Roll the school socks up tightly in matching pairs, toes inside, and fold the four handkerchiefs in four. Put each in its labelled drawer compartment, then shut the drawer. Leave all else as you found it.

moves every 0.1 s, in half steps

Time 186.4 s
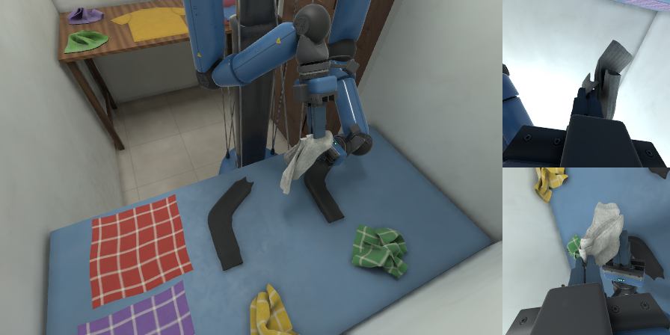C553 R542604352517585449467553578006e475601413 L534627356409481462538500408005e577601448

L502500494
L502498496
hold
hold
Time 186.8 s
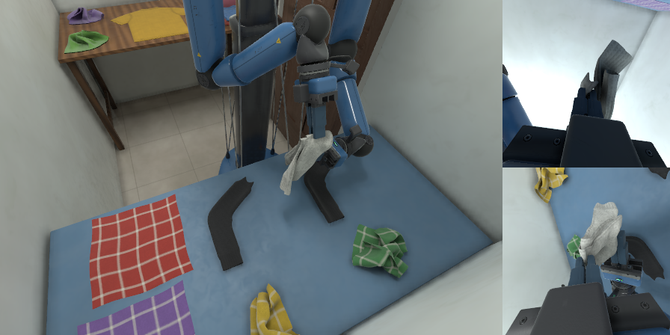C553 R542604352517585449467553578006e475601413 L535627356409481463538500408005e577601447

hold
hold
hold
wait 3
R502500496502500501500 L500498500497500497500
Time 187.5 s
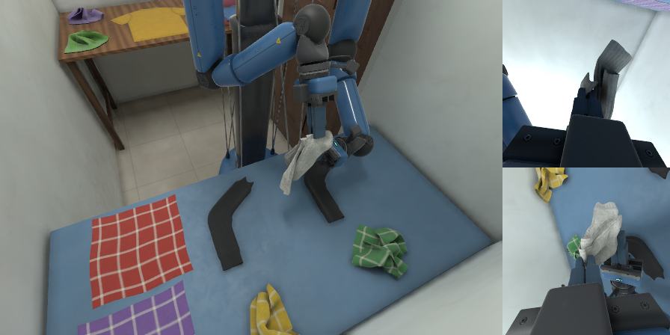C553 R542604352517585449467553578006e475601413 L535627356409481462538500408005e577601447

R502502490 L500496500492498492500
R504502484504500502500 L502496501485498489500
R506504481506500501500 L502494501481498488500
R507506479506500501500 L502492501478496484500
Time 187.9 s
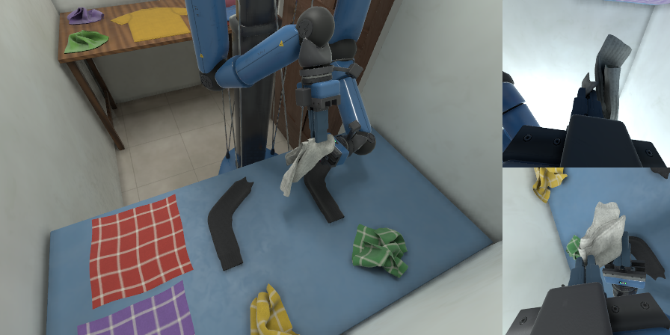C553 R543605349516586452467550580006e478601411 L535626356408484463539488409005e577601448

R507506479507500503500 L502492501477494482500
R505506483507498503500 L502492501477496482500
R503504488506498502500 L502492501477496483500
R500506489506500502500 L502492501475498483500
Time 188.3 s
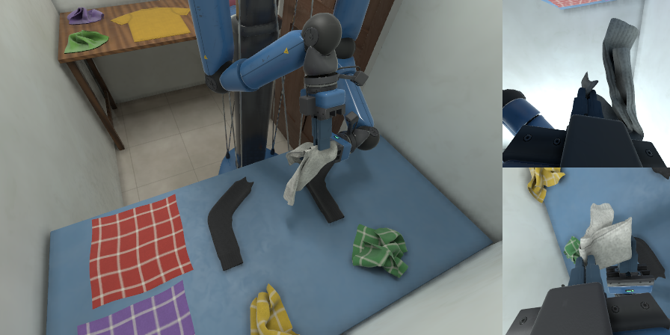C553 R544607345515589457465546582006e482600408 L535624356408490462539467414005e576601451

R501506492506500502500 L502492501475498483500
R501506494504500502500 L504492502477498484500
R501506494504500502500 L504492502477498484500
R500506496504500502500 L502494501475500483500
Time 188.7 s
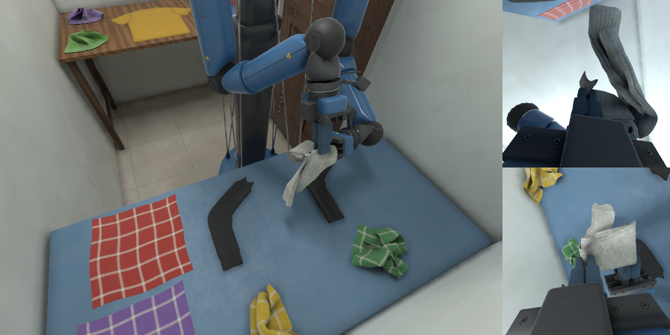C553 R544608343514591460464542583006e484600406 L536623356408495462534446423005e576601453

R500506496504500500500 L502494501474500485500
R500508496506500501500 L504494500474498485500
R499508497506500502500 L504494500475498483500
R501506498504500502500 L503494499475500483500
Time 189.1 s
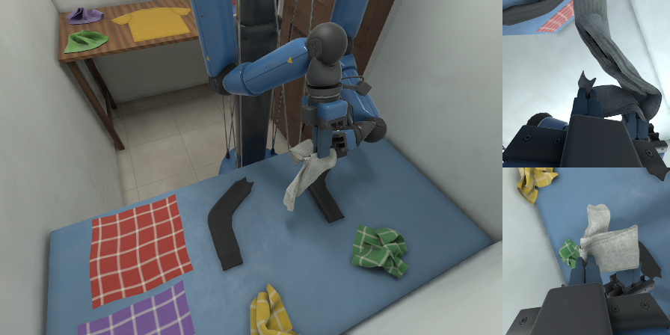C553 R544610342513592464464538585006e485600405 L537621356407499462527428436005e576601454

R501506498504500502500 L502492501474500485500
R499508497506500502500 L502492501476500485500
R498508499506500502500 L502494501476500485500
R498508499506500502500 L502494501474500485500
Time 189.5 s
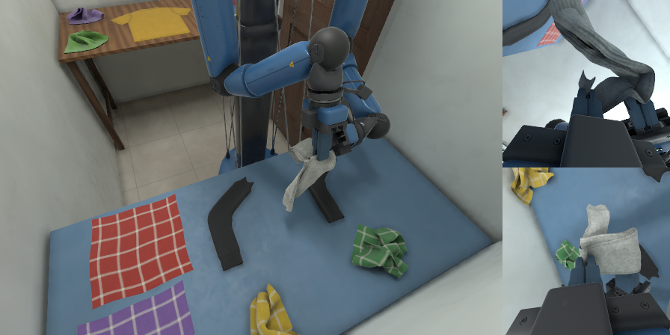C553 R544612342512594468463534587006e486600404 L537620356408502462518414452005e576601454

R499508497506500502500 L502494501474502485500
R501508498504500502500 L502494501475502487500
R500506500504500502500 L502494501479500489500
R500504500504500502500 L502496501484500491500
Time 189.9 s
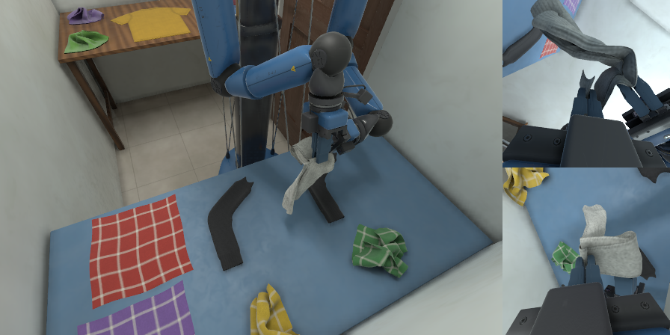C553 R544613342510595471463531588006e487600403 L538619356408504462509406467005e575601455

R498504499 L502498501488502493500
hold
R500500500500500500500 L499498502498500499500
hold
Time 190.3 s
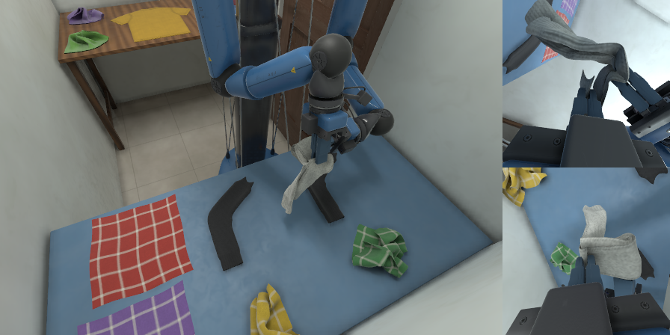C553 R544614342510596472463529588006e487600403 L538619355408506462505404474005e575601455

L499500502
hold
hold
hold
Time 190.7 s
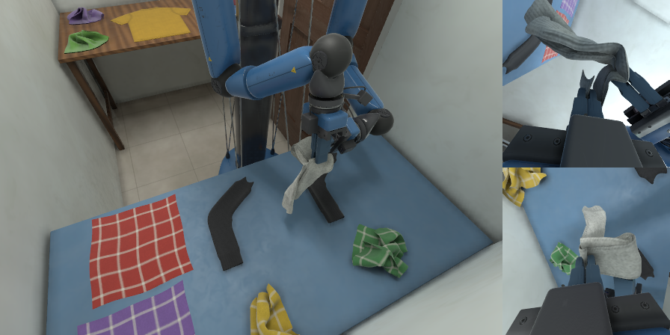C553 R544614342510596473463529588006e487600403 L538618356408506462505404474005e575601455

hold
hold
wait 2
R501498498498500499503 L499498502498502499500
R501496498496500498520 L499498502496502498500
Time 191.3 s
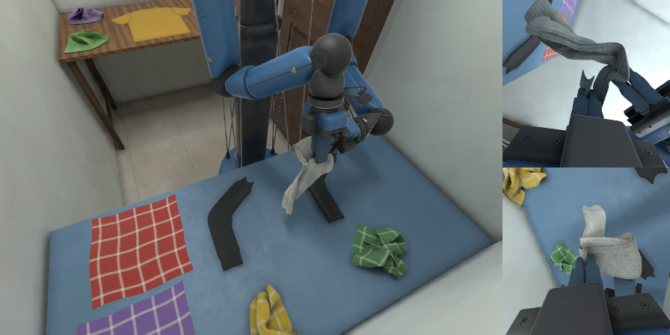C553 R544614342510596473463529588006e487600403 L538618356408506462505403474005e576601455

R502496496493500497500 L499498502494502499500
R502494496493500495523 L499496502492502499500
R501492494501504487500 L501496503491502496500
R497492492511508479506 L502494501490502493495
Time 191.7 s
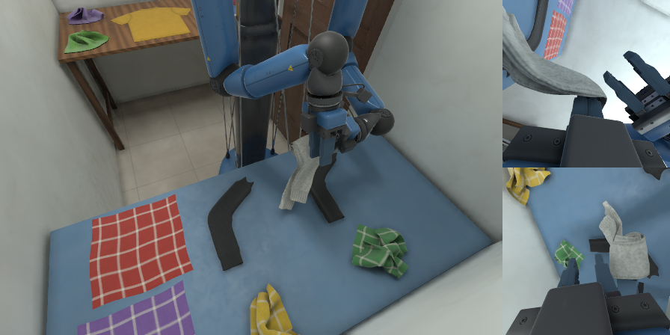C553 R544613341514594470466533588029e485600404 L538618356407505463502402480004e576601455

R492492488516508477500 L502494501489504491500
R487490484518508477500 L503494499489504491500
R484490480518508477500 L503492497488504493500
R482492481517508477505 L504492500488504493500
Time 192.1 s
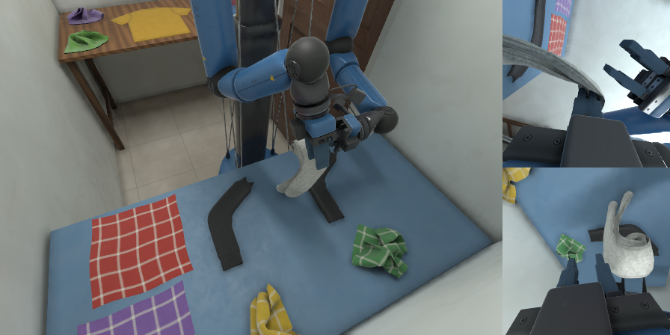C553 R542611338530594481477526594031e484600402 L539616356407508465496401489003e576601454

R483494484516510477500 L504492500489502491500
R483494488518510477500 L503492499489502491500
R483496493518508479500 L503490499490504493500
R484498496519510480500 L503492499492504494500
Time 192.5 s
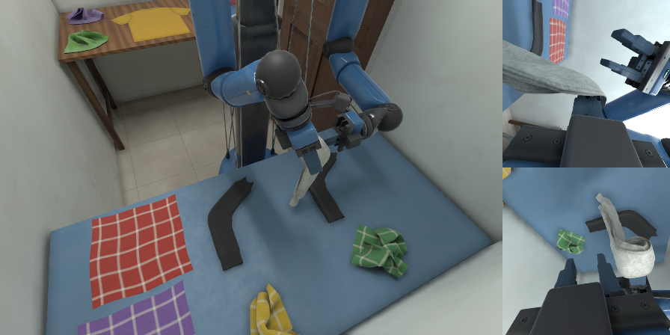C553 R538609335545589491488516598036e482600401 L539615356406510466490401498003e576601453

R486498498521510481500 L503492499493504495500
R486498498520510483503 L503492499493504495500
R484498497520510483500 L503492497492504494500
R486498498521510481505 L503492499492504494500
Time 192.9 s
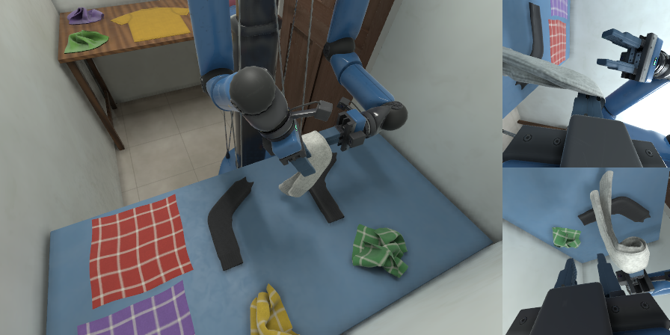C553 R534609334557582501497501600036e480600400 L540613355406512468486401504003e576601451

R487498499519510480500 L503492499493504495500
R487498499519512480506 L503492497492504494500
R489498500521512481500 L503494497492504494500
R492498499521510481500 L503494499493504495500
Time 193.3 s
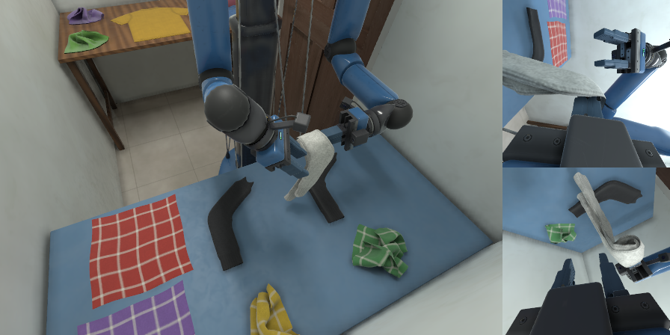C553 R532609334570571507505485599042e478600401 L541612355406515471482402510003e577601449

R491496501520508483500 L503494499493502495500
R492498503522508483500 L503494499494502498500
R494500504524508484500 L503494499494504498500
R493500506524508484503 L503494499495504496500
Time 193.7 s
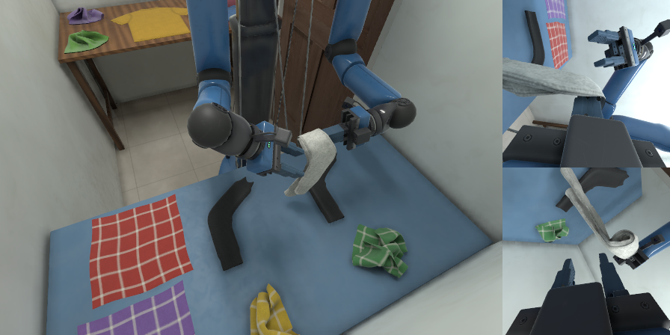C553 R530608335579559514508467594042e477600402 L541610354405516472480403514003e577601448

R491500507524508484500 L501494498495502496500
R492500508524506484500 L502494496494502498500
R493500510524506484500 L503496497494504498500
R492502509524508484500 L503496499496504498500
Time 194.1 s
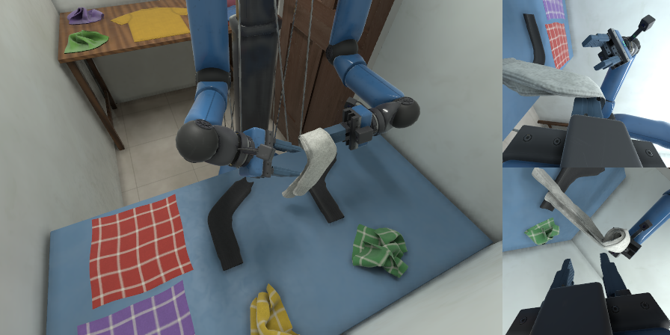C553 R528608336587545519507450586045e476600403 L542609354405517474478404518003e578600446

R493502510524508484500 L503496499497502497500
R493502510524508484500 L503496499495502496500
R493502510524508484500 L503494499494504498500
R495502511524506484504 L501494498494504498500
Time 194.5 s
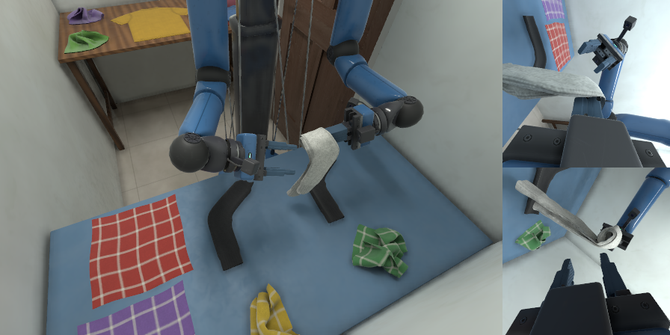C553 R527609338593530521505434575045e476601406 L542608353405518475477405522003e578600445

R497500512524504484500 L501496498494502498500
R497500512524504484505 L501498498496502498500
R496502514525502482500 L503496499497502497500
R498502514523500482500 L502496501497502497500
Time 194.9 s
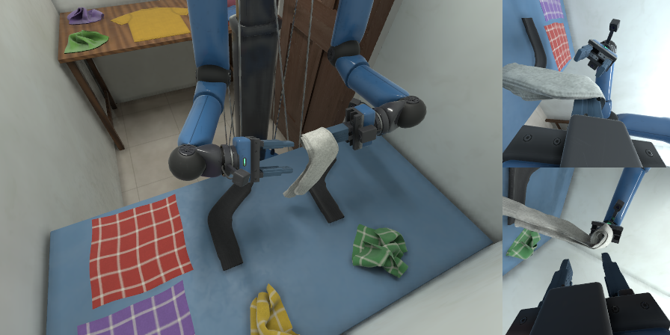C553 R526609341597514522497420561050e476601408 L543608353405519476475406525003e578600444

R500500515523498482500 L502498501496502498500
R501502518525498482500 L501498498
R501502518525500482500 L501496498498502499500
R501502518522500483503 L500496500496502498500
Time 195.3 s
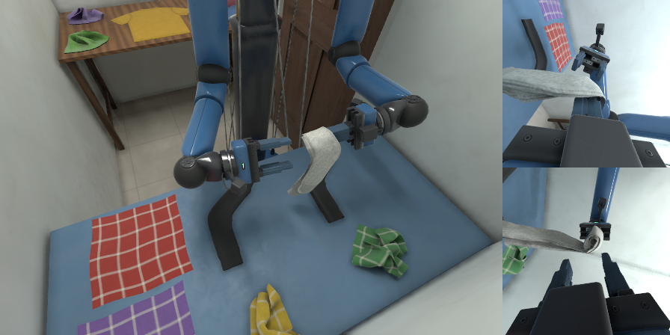C553 R526610344597498524486413547050e476601410 L543607353405519477475407527003e579600443

R502502516522498485500 L502498501
R502502516520498484504 L502498501498500499500
R503500512516500487500
R502500510509500493500 L500498500499502497500
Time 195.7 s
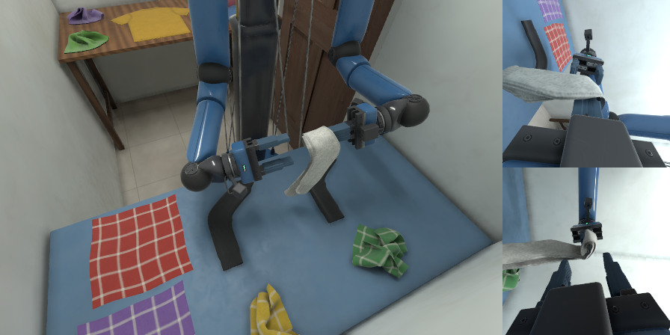C553 R526610348596482523475409532054e476601412 L543607353405520477474408528003e579600443

R500500504505500498500
R500500500503500499500 L500500500498500499500
R500500500
hold
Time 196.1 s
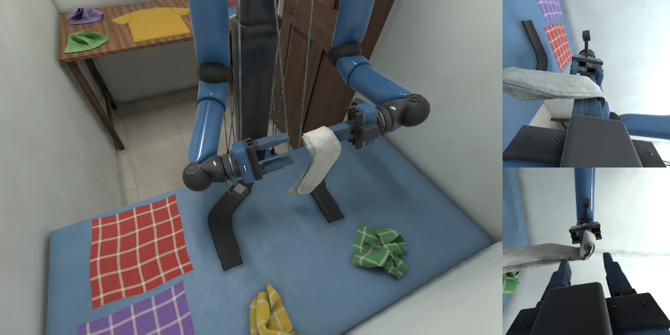C553 R527610348595479522473408529054e476601412 L543607353405520478474408529003e579600443

hold
hold
hold
hold
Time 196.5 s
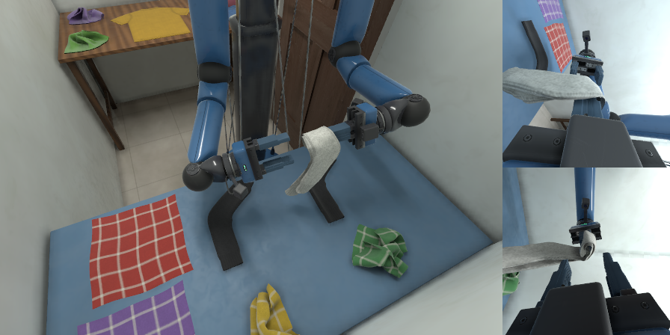C553 R527610349595479522473408529054e476601412 L543607353405520478474408529003e579600443

hold
hold
hold
hold
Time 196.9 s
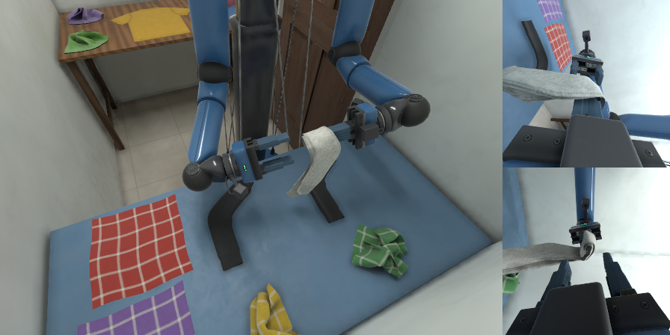C553 R527610349595479522473408529054e476601412 L543607353405520478473408529003e579600443

hold
hold
hold
hold
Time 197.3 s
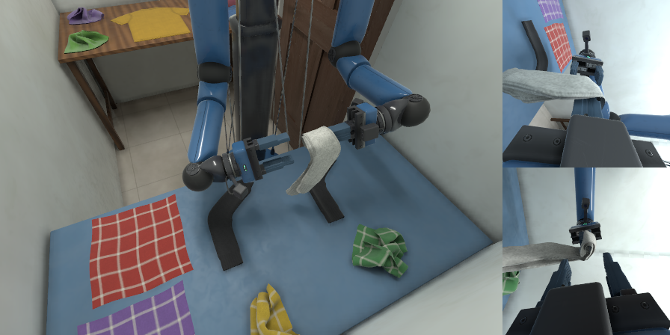C553 R527610349595479522473408529054e476601412 L543607353405520478473408529003e579600443

hold
hold
hold
hold
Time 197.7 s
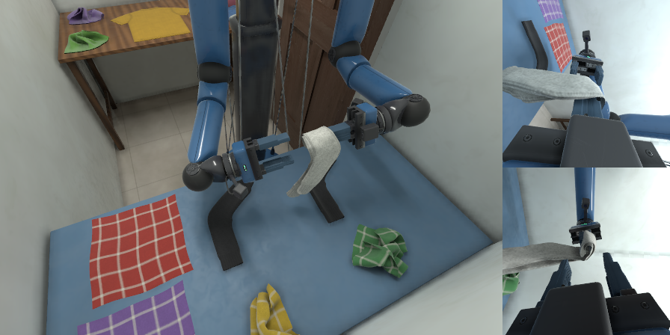C553 R527610349595479522473408529054e476601412 L543607353405520478473408529003e579600443

hold
hold
hold
hold
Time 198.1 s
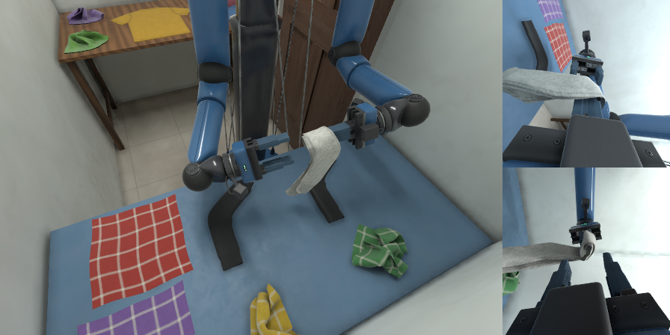C553 R527610349595479522473408529054e476601412 L543607353405520478473408529003e579600443

hold
hold
hold
hold
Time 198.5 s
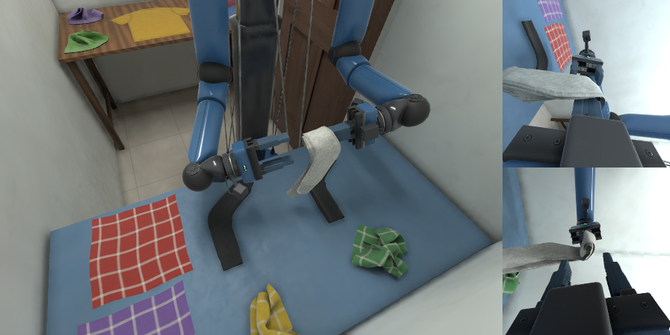C553 R527610349595479522473408529054e476601412 L543607353405520478473408529003e579600443

R507498505
R512496512500500500495
R519494517
R524492519500500500491
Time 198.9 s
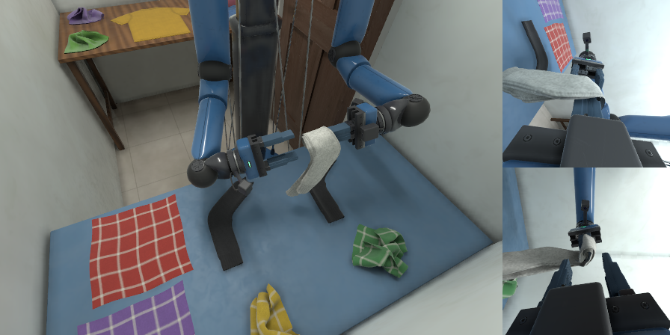C553 R530609351595479522473408529046e476601415 L543607353405520478474408529003e579600443

R531490520
R538490518500500500496
R541490515
R541490511500500500484
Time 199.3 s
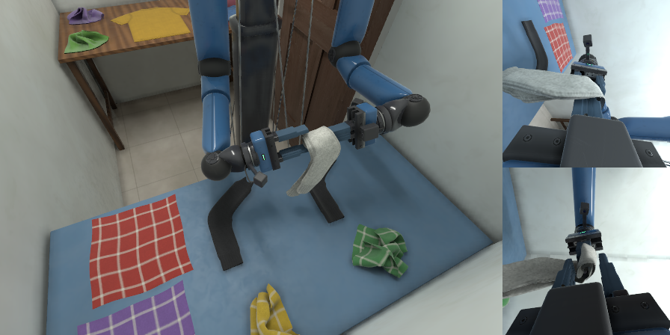C553 R539607355595479522473408529034e476600419 L543607353405520478474408529003e579600443

R528494505
R510498502500502500482
R501498498
R500498496498500499494
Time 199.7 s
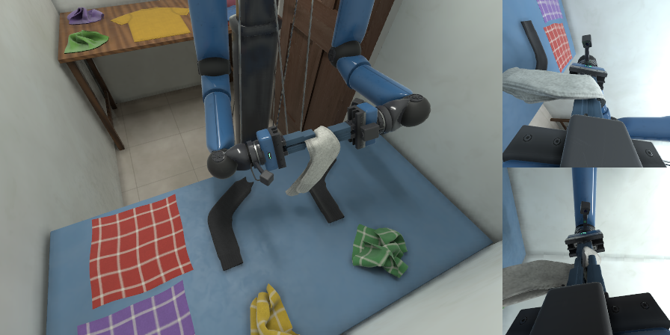C553 R541607355595480522474408529007e475600420 L543606353405520478474408529003e579600443

R502496494498500499495
R502494494500500500500
hold
hold
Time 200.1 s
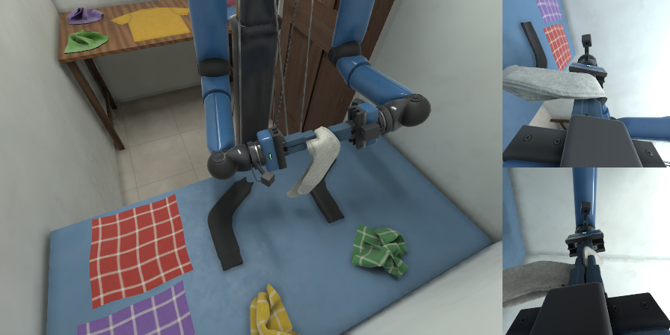C553 R542607354595480522474408529007e475600419 L544606352405520477474408529003e579600443

R499496497
hold
hold
hold
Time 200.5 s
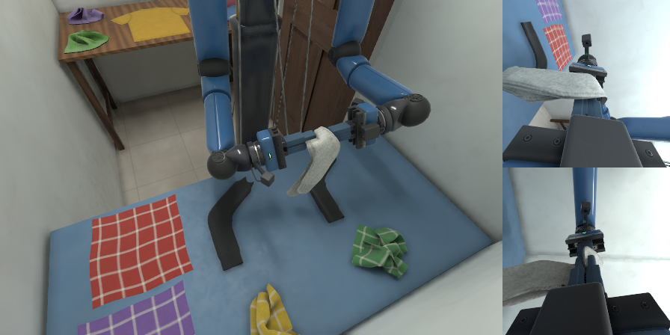C553 R542607354595480523474408529007e475600418 L543606352405520477474408529003e579600443

hold
hold
L500500500500500500500
hold
hold
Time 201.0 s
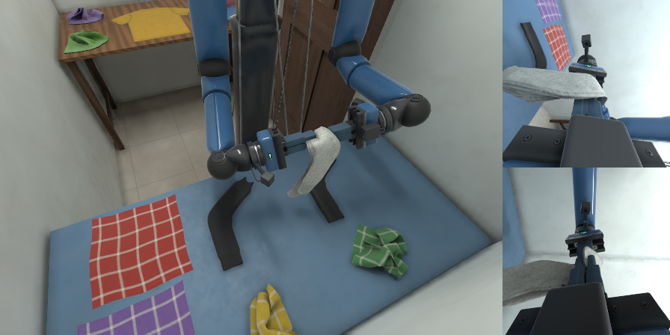C553 R542607354595480522474408529007e475600418 L544606352405519477474408529003e579600443

hold
L500500500500500500500
hold
hold
hold
hold
L499500502500500500510
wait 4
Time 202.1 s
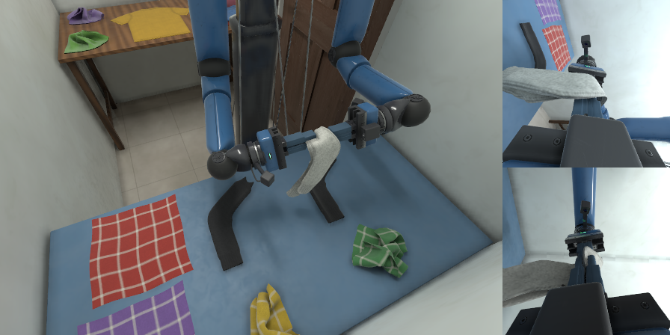C553 R542606354595480522474408529007e475600418 L543606352405519477475408529003e579600443

hold
hold
hold
L500500500
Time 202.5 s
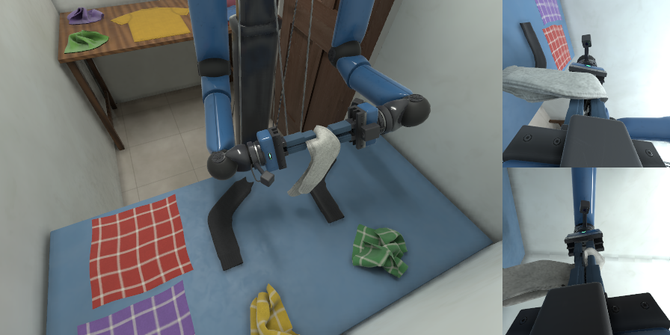C553 R541606354595480522474408529007e475600418 L543606352405519477475408529013e579600443

hold
hold
hold
hold
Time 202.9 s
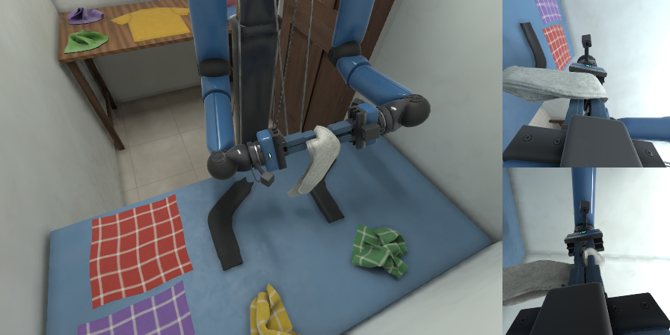C553 R541606354595480522474408529007e475600418 L544606352405519477475408529013e579600443

hold
hold
hold
hold
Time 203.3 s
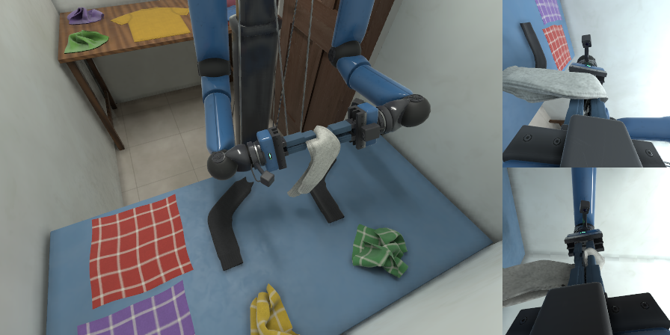C553 R541606354595480522474408529007e475600418 L544606352405519477475408529013e579600443

hold
hold
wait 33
L505502504501502498500
L512504507
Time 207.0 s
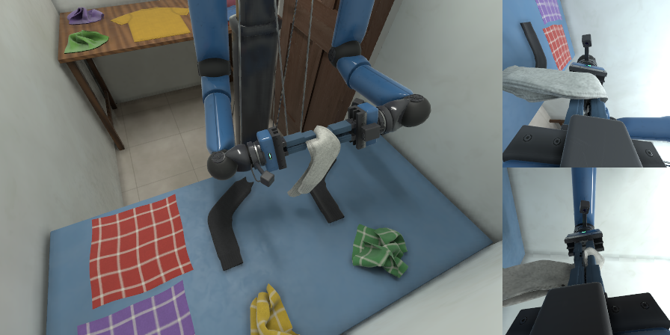C553 R541606354595480522474408529007e475600418 L544606352405519477474408529013e579600443

L523498508501502498500
L533494510
L539492510
R500500500496500500500 L537492509504498502504
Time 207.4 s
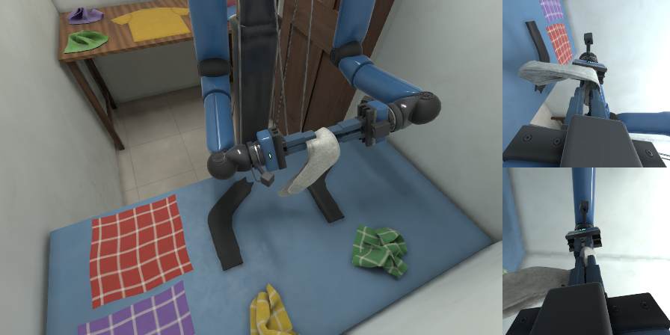C553 R542606354595480522474408529007e475600418 L551605354405520478474408529013e580600442

R500500500483502499500 L527494509515496506500
R500500500470506498500 L517498512528496510506
R502500501466506498500 L512500514534496512500
R502500501464506498500 L508500512533494514507
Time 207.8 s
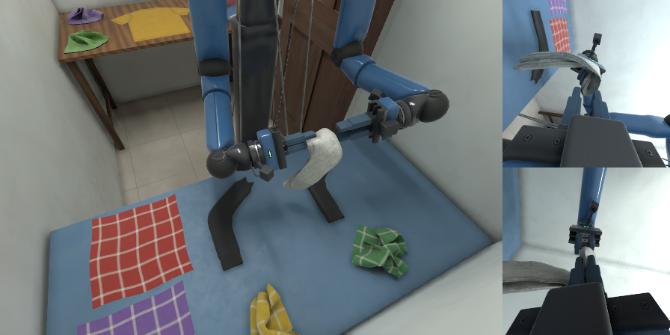C553 R542607354596483523474416547007e475600419 L556605357404518479479403511019e580600443

R502500501464506498500 L507502509533494514500
R500500500464504498500 L506502507535496515503
R500500500464504498500 L505500504535496515500
R500500500464502498500 L504502502533498514503
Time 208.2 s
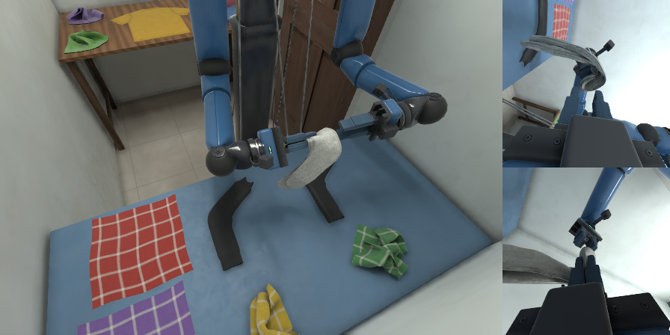C553 R542607354597488523475432569007e475600419 L557605358403513479490402484024e580600443

R502500501464502498500 L504504502533498514500
R502500501462502497500 L504504500533498514503
R502500501461502499500 L504504500533496514500
R500500500463504500500 L504504502533496514503
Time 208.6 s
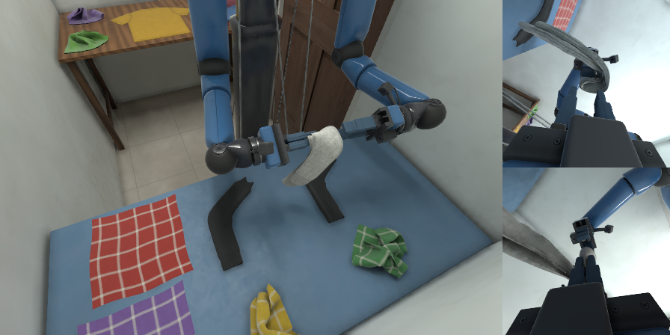C553 R542607354597494524476455586007e475600419 L558606358402508480501409459030e581600442

R500500500464504498500 L504504502532498516500
R500500500464502498500 L504504502532498516503
R502500501464500498500 L503504499533498514500
R502500501464500498500 L503506499533498514500
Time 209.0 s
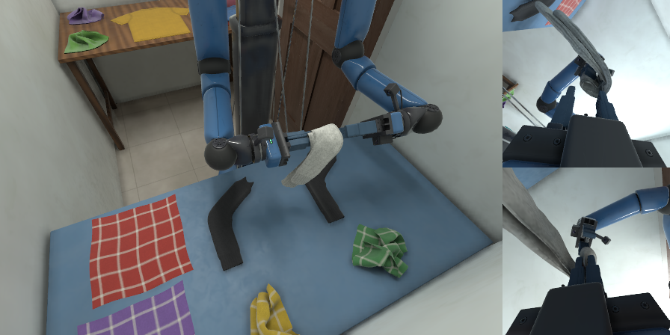C553 R542607354597499524477481595007e475600419 L559607358402502479512423437036e581600442

R502500501462500497500 L502506501533500514500
R500500500462498497500 L501506503533502514505
R499500502464496498500 L502504501533502514500
R502500501464496498500 L502504501534502512503
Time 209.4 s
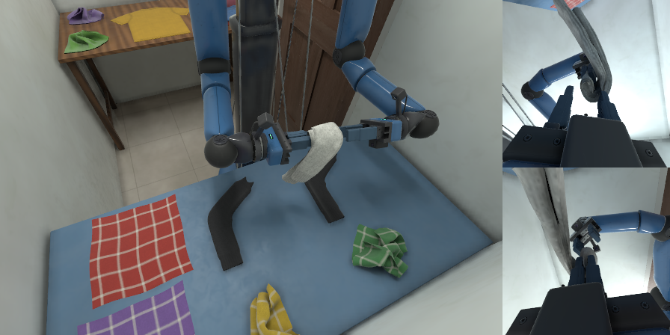C553 R543607354597504524476506597007e475600419 L559608359402497480518441421041e582600442

R502500501462498497500 L500506500534502512500
R500500500462498497500 L500506500533502514503
R500500500465496496500 L502504501533504514500
R502498501464496498500 L502504501533504514503
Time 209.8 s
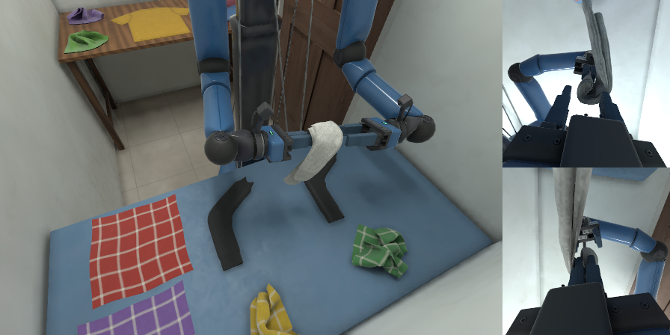C553 R543607354596509525474536589007e475600419 L559610359402492480521469407047e582600441

R502500501462496497500 L502504501533502514500
R502500501462496497500 L500504500533502514503
R500500500464496498500 L500504500533502514500
R500500500464498498500 L502502501533502514500
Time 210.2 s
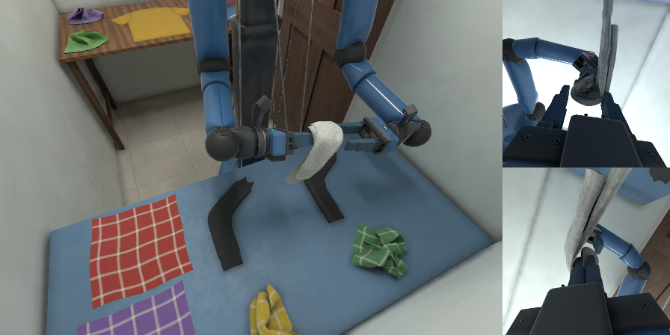C553 R543607354596514524472558577006e475600419 L560611358403487480521493403053e582600440

R500500500463496495500 L502500501534504512500
R502500501464494493500 L500500500535504510500
R503500499464494493500 L501500498535504510500
R500500500465494491500 L502502501534506508500
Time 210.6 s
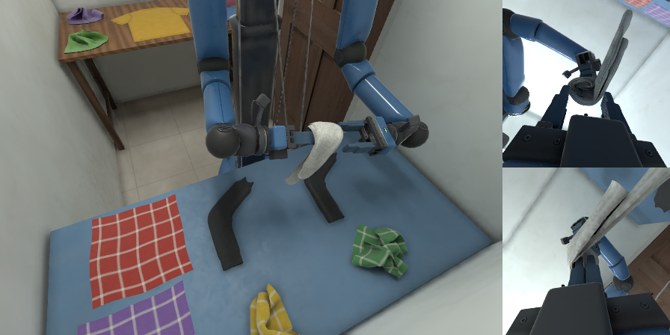C553 R544607354596518523473580554006e475600420 L560611358404484478517524405053e582600440

R500500500465494491500 L502500501534506508500
R502500501465494491500 L502500501535506509503
R502498501465494491500 L500500500535506509500
R500500500465494491500 L500500500535506509500
